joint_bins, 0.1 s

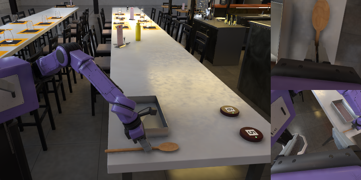R joints 124 55 88 105 132 89 -96, 387 -68 309, -24 77 -60, 85 46 26, 94. L joints 123 0 1 62 139 53 48, 699 303 17, 31 31 -90, 71 -71 -1, 10. Torso joints 712. Camera 1109 -267 601, -58 70 -43, 77 64 0

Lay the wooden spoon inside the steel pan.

128 128 128 128 128 128 128 255 130 128 128 128 128 130 126 0 128
